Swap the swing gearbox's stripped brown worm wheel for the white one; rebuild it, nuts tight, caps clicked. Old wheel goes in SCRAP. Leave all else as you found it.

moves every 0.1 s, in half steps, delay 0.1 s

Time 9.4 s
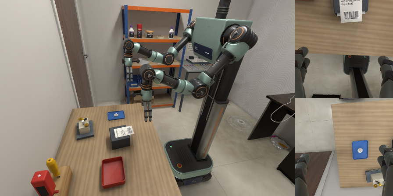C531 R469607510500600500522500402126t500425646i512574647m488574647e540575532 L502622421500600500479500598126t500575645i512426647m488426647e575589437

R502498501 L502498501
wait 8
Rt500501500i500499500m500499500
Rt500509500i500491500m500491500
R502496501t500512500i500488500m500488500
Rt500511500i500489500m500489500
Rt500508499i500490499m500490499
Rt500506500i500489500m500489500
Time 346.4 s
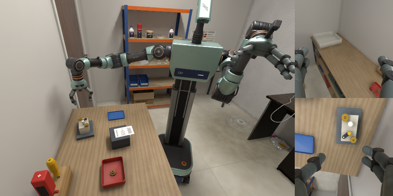C531 R402625447499600500412499453069t500456646i512542647m488542647e446580512 L584528356459531414409488540126t500575645i512426647m488426647e605588423

hold
hold
R504496506
R504496506
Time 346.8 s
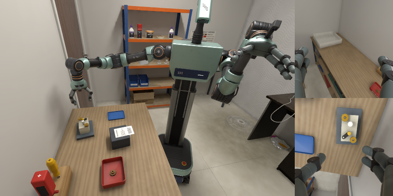C531 R401625447499600500412499453069t500456646i512542647m488542647e446580513 L583528356459531414409488540126t500575645i512426647m488426647e605588423

R504498506
hold
hold
hold
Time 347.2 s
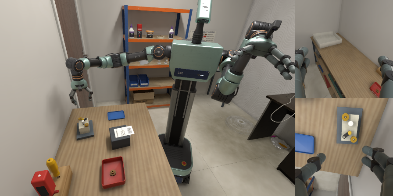C531 R402625447499600500412499453069t500456646i512542647m488542647e446579513 L583528356459531414409488540126t500575645i512426647m488426647e605588423

hold
hold
hold
hold
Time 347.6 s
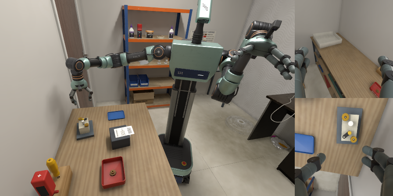C531 R402625447499600500412499453069t500456646i512542647m488542647e446579513 L583528356459531414409488540126t500575645i512426647m488426647e605588423

hold
hold
hold
hold
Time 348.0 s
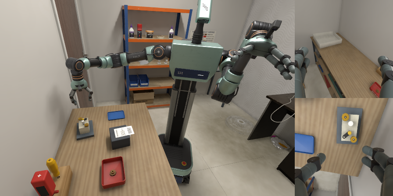C531 R402625447499600500412499453069t500456646i512542647m488542647e446579513 L583528356459531414409488540126t500575645i512426647m488426647e605588423

done
